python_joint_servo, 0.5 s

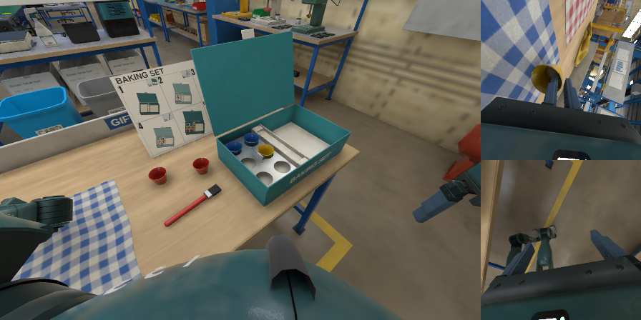R joints 63 81 -46 130 -83 105 -131, 321 -329 204, 1 0 -100, 0 -100 0, 110. L joints 63 99 -113 117 -163 95 54, 191 648 53, -11 91 -39, -6 39 92, 13. Torso joints 370. Base. Head 12 46. Camera 108 16 499, 68 14 -72, 20 -98 0
right.servo_j([1.093, 1.411, -0.803, 2.268, -1.442, 1.834, -2.295])
right.gripper.move(0.110)
left.servo_j([1.106, 1.724, -1.968, 2.047, -2.851, 1.662, 0.948])
left.gripper.move(0.013)
torso.move(0.370)
base.move(0.000, 0.000, 0.000)
head.move(0.201, 0.800)

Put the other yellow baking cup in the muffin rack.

left.gripper.move(0.002)
